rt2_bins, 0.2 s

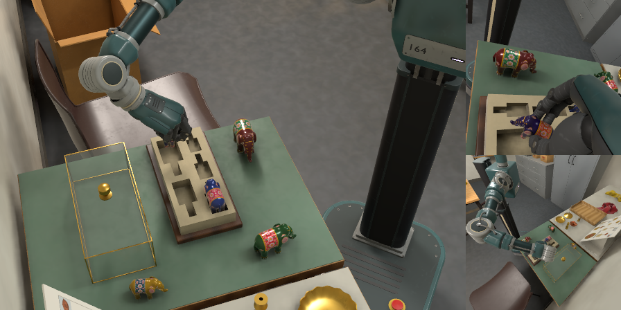R 340 -456 112, -18 -5 -98, -26 97 0, 17, tips 15 30 124, 24 62 125, 6 63 125, -10 42 56, -22 41 51. Base. Camera 1125 87 1079, -60 -30 -74, -45 90 0

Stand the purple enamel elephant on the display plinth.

0 115 135 123 129 128 157 249 128 128 128 128 128 128 128 128 128 128 128 128 128 128 128 128 128 128
